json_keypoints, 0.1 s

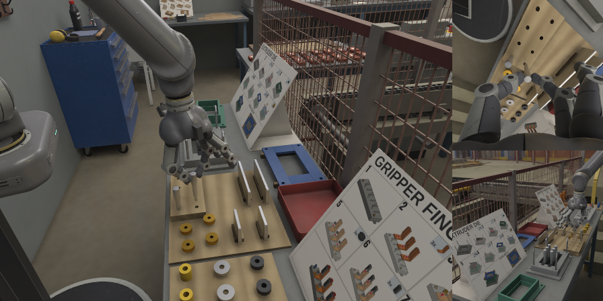R 468 -142 992, 5 1 -100, 96 29 6, 10, tips 0 -18 176, 30 97 175, 0 15 178, -30 98 175. Base. Camera 340 -745 1427, 29 80 -53, 93 -36 -4
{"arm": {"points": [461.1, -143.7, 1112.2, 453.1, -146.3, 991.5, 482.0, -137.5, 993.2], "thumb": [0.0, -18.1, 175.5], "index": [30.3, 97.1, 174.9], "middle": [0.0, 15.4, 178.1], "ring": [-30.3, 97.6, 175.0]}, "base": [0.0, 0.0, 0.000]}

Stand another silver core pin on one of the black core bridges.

{"arm": {"points": [473.9, -107.5, 1125.3, 470.6, -108.4, 1004.9, 489.9, -103.3, 1006.0], "thumb": [0.0, -6.3, 170.8], "index": [30.3, 95.3, 175.4], "middle": [0.0, -3.9, 169.6], "ring": [-30.3, 95.0, 176.0]}, "base": [0.1, 0.0, 0.000]}
